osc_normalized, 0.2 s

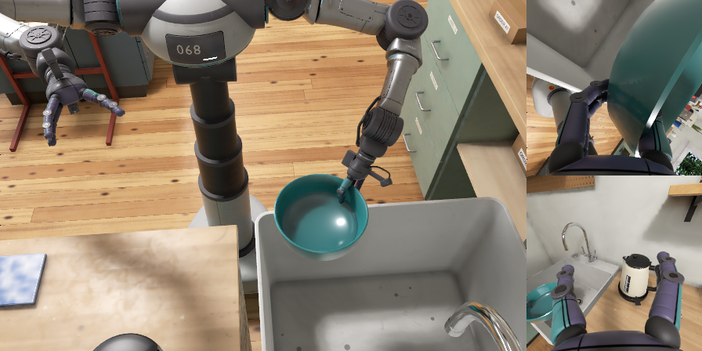R 405 -134 394, 87 48 -7, 48 -87 6, 83, tips 0 -50 96, 8 49 97, -8 49 97. L 339 272 62, 42 -44 -80, 51 -61 61, 0, tips 0 2 91, 8 -7 98, -8 -7 98. Camera 883 100 868, -61 2 -79, 6 100 -3

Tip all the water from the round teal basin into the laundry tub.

[0.000, 0.000, 0.000, 0.000, 0.000, 0.000, -1.00, 0.000, 0.000, 0.000, 0.000, 0.000, 0.000, 0.000, 0.000, 0.000, -0.050, 0.269, 0.000, 0.002, -0.004, 0.014, 1.00, 0.000, 0.000, 0.000, 0.000, 0.000, 0.000, 0.000, 0.000, 0.000]
